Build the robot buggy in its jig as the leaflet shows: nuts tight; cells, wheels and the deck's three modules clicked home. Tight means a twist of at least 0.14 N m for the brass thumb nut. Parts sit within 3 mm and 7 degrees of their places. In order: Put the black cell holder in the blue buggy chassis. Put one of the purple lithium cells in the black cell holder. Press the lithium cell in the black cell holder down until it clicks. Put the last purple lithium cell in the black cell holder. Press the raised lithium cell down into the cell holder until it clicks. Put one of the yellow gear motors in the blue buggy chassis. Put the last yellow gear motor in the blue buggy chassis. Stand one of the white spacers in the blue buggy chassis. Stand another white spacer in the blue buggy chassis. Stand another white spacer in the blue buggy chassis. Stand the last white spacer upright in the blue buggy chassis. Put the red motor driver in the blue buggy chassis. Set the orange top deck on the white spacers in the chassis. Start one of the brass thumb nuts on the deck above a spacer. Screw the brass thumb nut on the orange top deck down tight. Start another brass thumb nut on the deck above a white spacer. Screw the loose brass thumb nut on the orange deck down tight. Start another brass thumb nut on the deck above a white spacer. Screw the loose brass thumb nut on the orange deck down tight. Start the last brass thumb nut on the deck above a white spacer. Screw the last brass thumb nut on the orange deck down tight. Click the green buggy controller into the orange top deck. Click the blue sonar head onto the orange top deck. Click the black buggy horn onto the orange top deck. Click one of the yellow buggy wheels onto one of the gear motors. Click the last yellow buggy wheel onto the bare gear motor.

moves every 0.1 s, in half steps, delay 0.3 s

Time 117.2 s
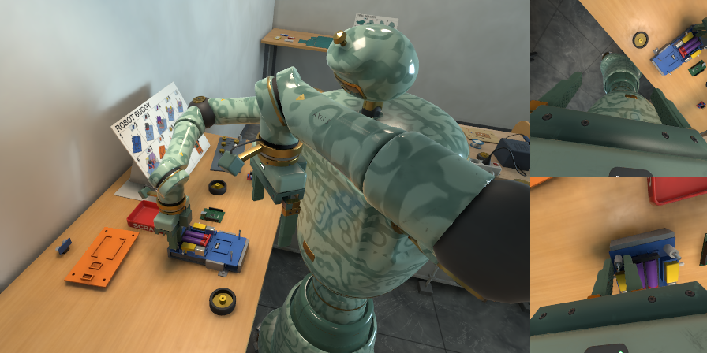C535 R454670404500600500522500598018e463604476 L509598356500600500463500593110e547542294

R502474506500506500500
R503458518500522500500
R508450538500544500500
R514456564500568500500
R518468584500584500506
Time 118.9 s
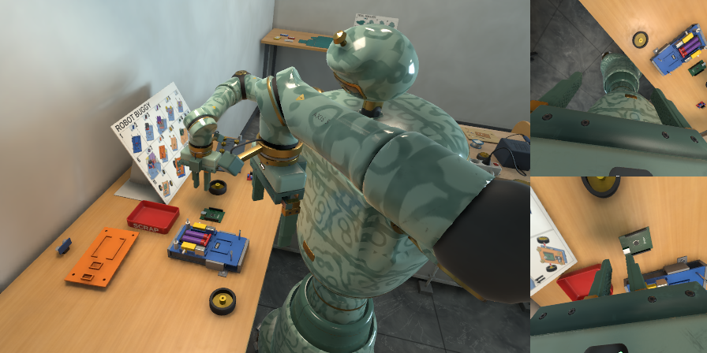C535 R465659458500600499589500455024e496594526 L509598357500600500463500593110e547542294

R520510593500588500500
R520510593500590500500
R520510592500588500500e572466517
R520510592500588500500e567474510
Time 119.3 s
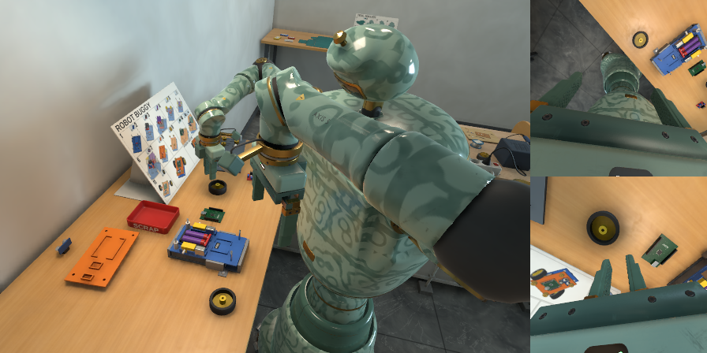C535 R469661477500600500544500410024e513584534 L509598356500600500463500593110e547542294

R520512593500588500500e567478508
R520512593502588499500e559482505
R520510592502588499500e554488503
R520512592500588500500e548494501
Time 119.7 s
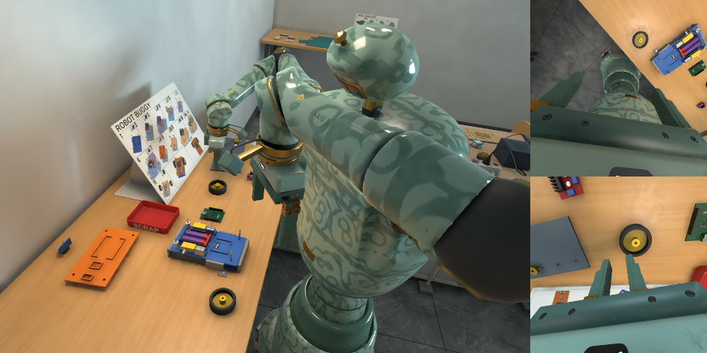C535 R473663496500600499481499402024e528578536 L509598357500600500463500593110e547542294

R520512592501586502500e546498500
R520510593500588500500e539502501
R520510592500588500500e535506500
R520510592502588499500e526508500
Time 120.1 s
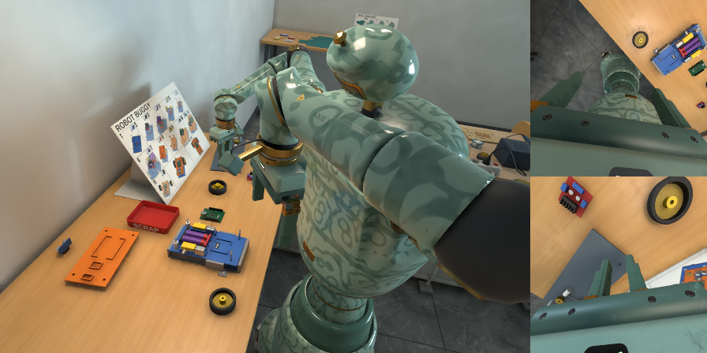C535 R477666516500600500426500432024e539576537 L509598356500600500463500593110e547542294

R522512591502588499500e522510499
R520510593500588500500e520512500
R520508593501588502500e513516501
R520508592502588499500e507516501
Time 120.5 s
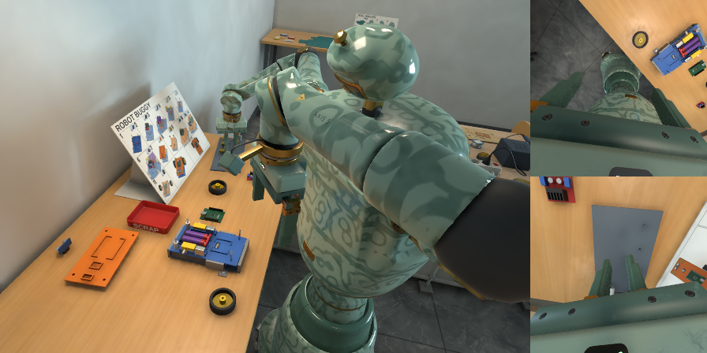C535 R481668535500600500401500490024e545578537 L509598357500600500463500593110e547542294

R520508592502588499500e501518502
R519506590500586500500e494520502
R520506587500582500500e490520502
R517504575502570499500e487514501
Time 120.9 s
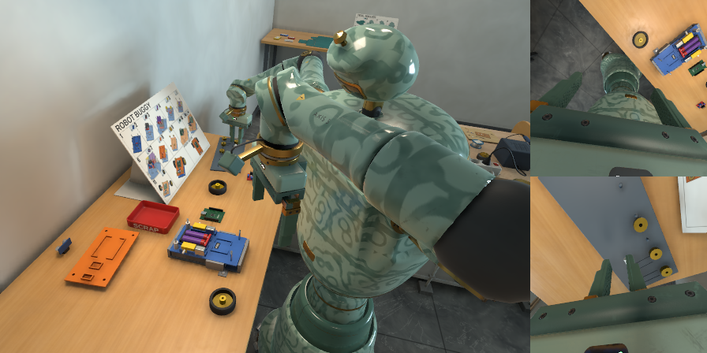C535 R485670555500600500415500552024e546581537 L509598357500600500463500593110e548542294

R512500554502550499500e488514503
R506498530503528501500e494510502
R504500514501512502500e498502501
R502500504500504500500e498502501
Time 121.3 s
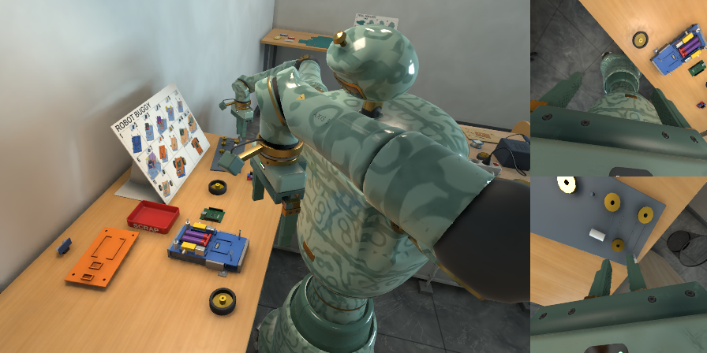C535 R489671572501600499457501590024e544585538 L509598357500600500463500593110e548542294

Re497496499
hold
hold
hold
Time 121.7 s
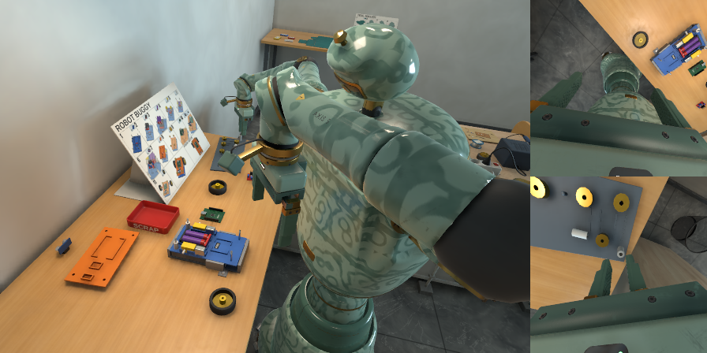C535 R489671574500600499463501593024e544585538 L509598357500600500463500593110e547542294

R496502502
R490506502
R488518503
R493526503
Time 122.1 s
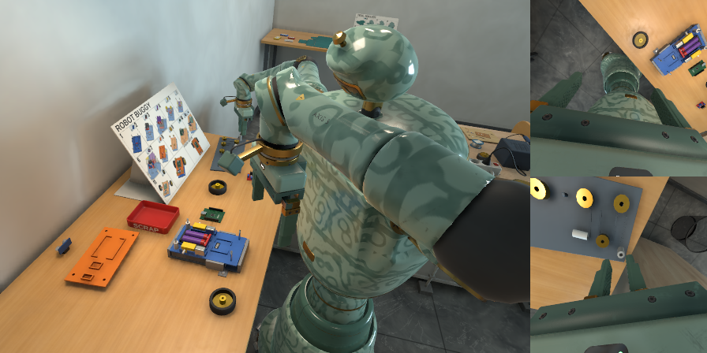C535 R489671574500600500463500593024e543585538 L509598357500600500463500593110e548542294

R498524501
R500514500
R502506499
hold
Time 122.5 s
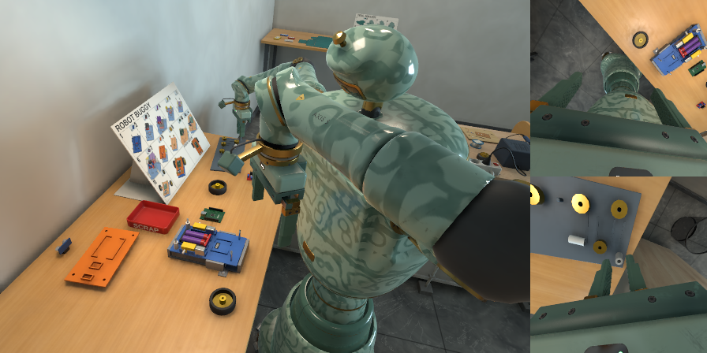C535 R487676575500600500463501593024e540587538 L509598357500600500463500593110e547542294

hold
R500498500502500499476
hold
hold
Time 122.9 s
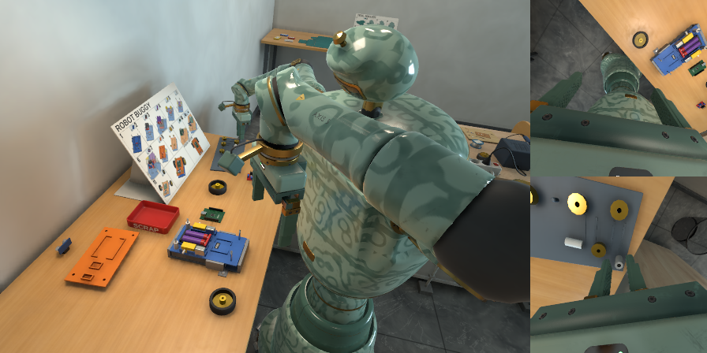C535 R487677575500600500463500593024e540588538 L509598357500600500463500593110e547542294

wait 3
R500490500
R500480500
R502472499
R502474499
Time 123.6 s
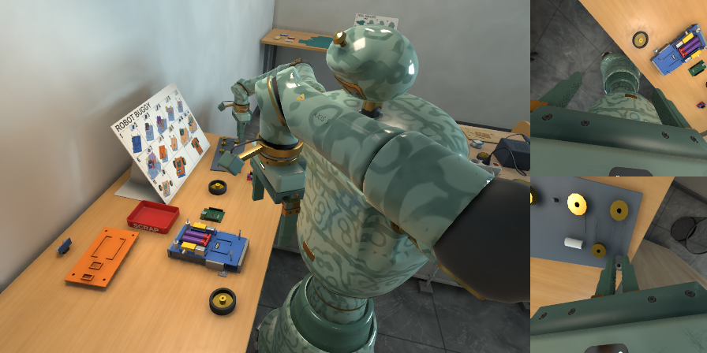C535 R487677575501600500463500593011e540587538 L509598357500600500463500593110e547542294

R500484500
hold
R500498500
hold
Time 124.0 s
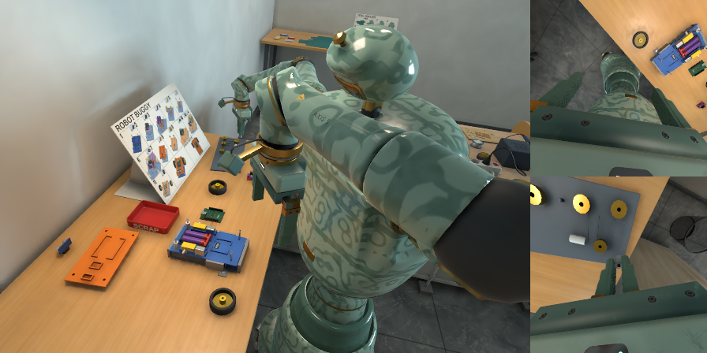C535 R487672575500600501463500593011e541585538 L509598357500600500463500593110e547542294

Re506506499
Re513522501
Re517530499
R503502501e516530497
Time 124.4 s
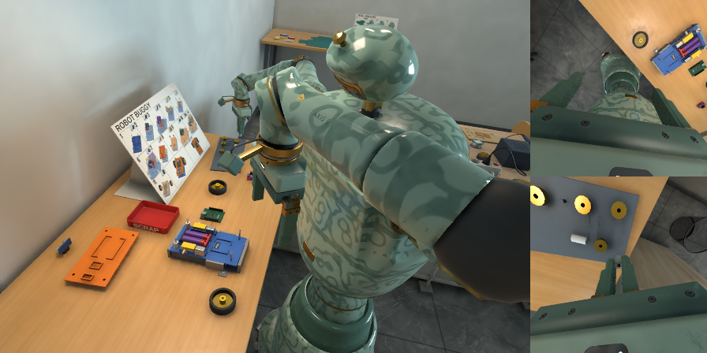C535 R487671575501600500463500593011e541585538 L509598357500600500463500593110e548542294

Re513534499
hold
hold
hold
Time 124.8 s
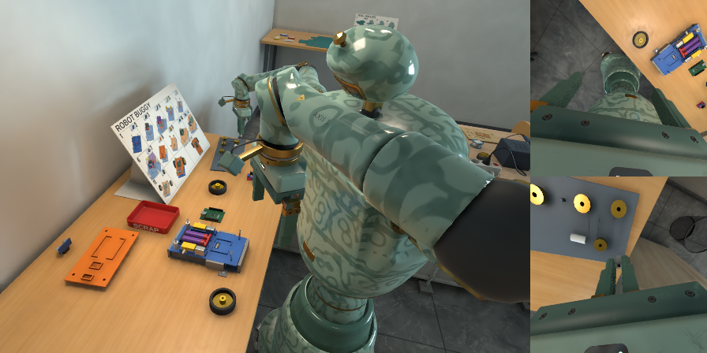C535 R487671575500600500463500593011e545592538 L509598356500600500463500593110e548542294

hold
R499492498
R500482500
R496462500
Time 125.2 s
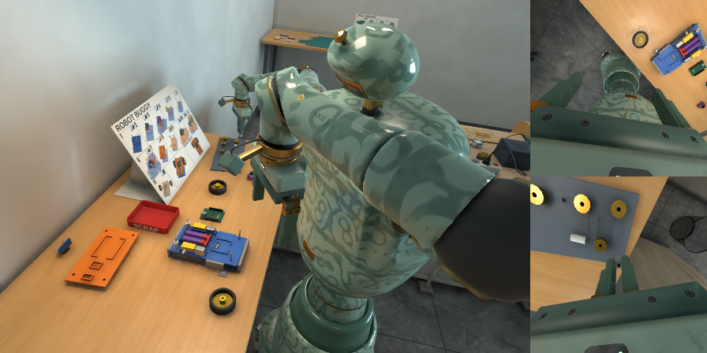C535 R487671575501600500463500593011e545592538 L509598357500600500463500593110e547542294

R485446496498496501500e502484499
R457442475500478500500
R429444452500456500500
R420450421500442500500
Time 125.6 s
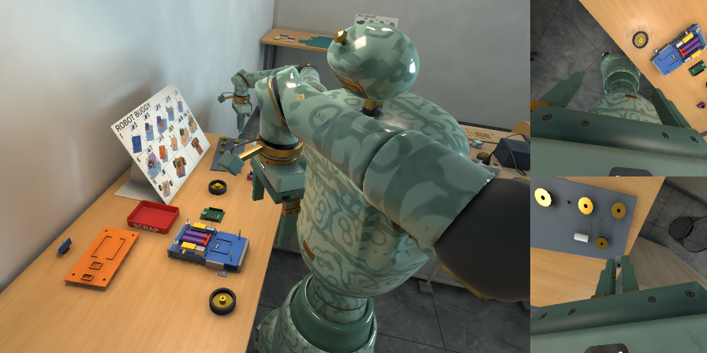C535 R486664574500600500462500592011e545590538 L509598357500600500463500593110e547542294

R433458398500438500500e480486500
R450466382500436500500
R462472377498436501500
R472478373498436501500
